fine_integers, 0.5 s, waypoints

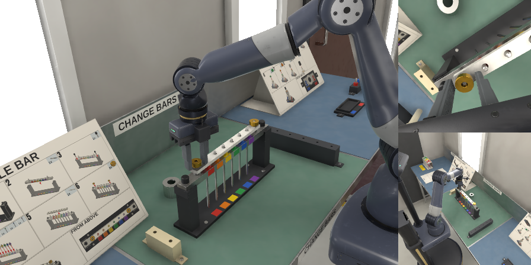R 482 242 185, 1 0 -100, -28 -96 -1, 36. Base. Camera -71 863 712, 58 -67 -47, -77 -63 -6
48156,24209,18531,-31059,4424,-111,3597,0,0,0

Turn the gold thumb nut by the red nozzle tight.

48165,24177,18579,-31283,-2404,-101,0,2,0,0
